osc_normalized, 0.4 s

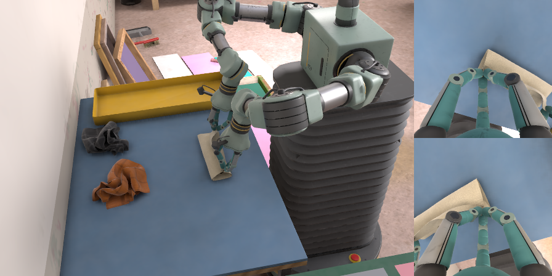R 434 -50 49, 29 0 -96, -81 -53 -24, 0, tips 0 -9 147, 5 3 147, -6 3 147. L 441 166 48, 29 0 -96, 85 -47 25, 2, tips 0 9 146, 7 -4 147, -7 -5 147. Base. Camera 619 1151 961, -10 -78 -62, -98 16 -5

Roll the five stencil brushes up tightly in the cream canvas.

[-0.009, -0.004, -0.017, 0.001, -0.011, 0.000, 0.85, 0.000, 0.000, 0.000, 0.000, 0.000, 0.000, 0.000, 0.000, 0.000, -0.003, 0.002, -0.012, 0.000, 0.000, 0.000, 0.91, 0.000, 0.000, 0.000, 0.000, 0.000, 0.000, 0.000, 0.000, 0.000, 0.000, 0.000, 0.000]
